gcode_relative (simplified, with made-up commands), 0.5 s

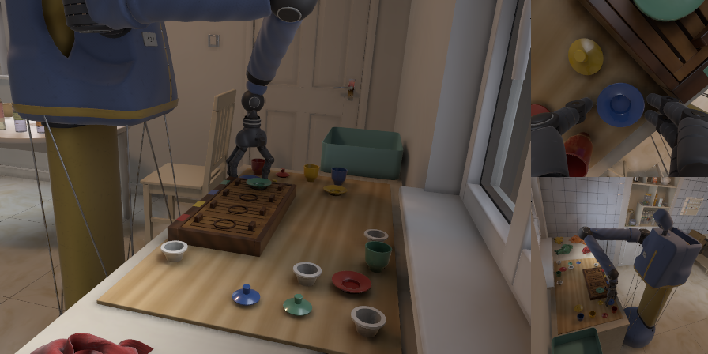R 478 26 34, 0 0 -100, -81 -58 0, 89, tips 0 -56 177, 15 55 178, -15 55 178. Base. Camera 761 -1348 475, -16 94 -30, 98 18 4

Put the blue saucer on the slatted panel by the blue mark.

G91 G1 X-0.3 Y0.1 Z-0.4 A0.0 B0.0 C0.0 S75.8
M100 (thumb) 0.0 8.2 0.0
M100 (index) 0.0 -7.3 0.0
M100 (middle) 0.0 -7.4 0.0
